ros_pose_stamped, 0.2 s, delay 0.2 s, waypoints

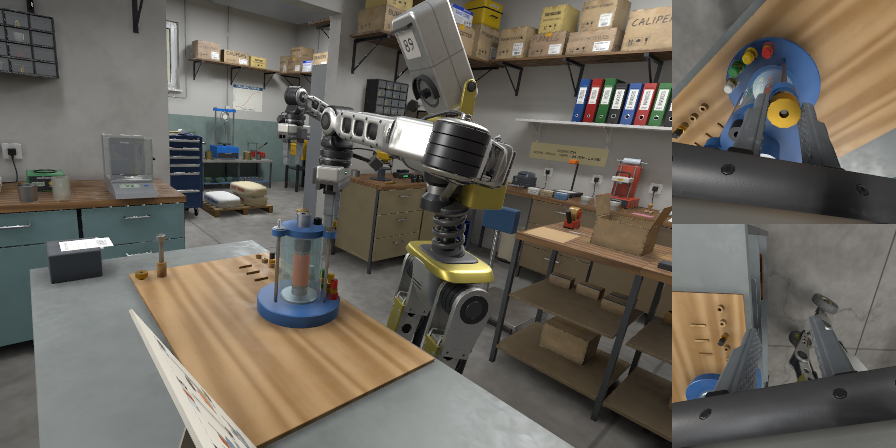R 400 -349 1151, 0 0 -100, -76 -65 0, 47. L 378 169 1088, 0 0 -100, 48 88 0, 29. Base. Camera 573 960 1301, -25 -93 -26, -97 23 9
right_pose: {position: {x: 0.3998, y: -0.3494, z: 1.1510}, orientation: {x: -0.907, y: 0.421, z: 0.001, w: 0.002}}
right_gripper: {position: 0.0466}
left_pose: {position: {x: 0.3775, y: 0.1687, z: 1.0878}, orientation: {x: -0.247, y: -0.969, z: 0.000, w: 0.001}}
left_gripper: {position: 0.0289}
base: {forward: 0.0000, left: 0.0000, turn_left: 0.000}

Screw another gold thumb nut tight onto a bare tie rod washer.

right_pose: {position: {x: 0.4002, y: -0.3492, z: 1.1508}, orientation: {x: -0.907, y: 0.421, z: 0.001, w: 0.002}}
left_pose: {position: {x: 0.3776, y: 0.1687, z: 1.0888}, orientation: {x: -0.474, y: -0.880, z: -0.001, w: 0.001}}
left_gripper: {position: 0.0195}
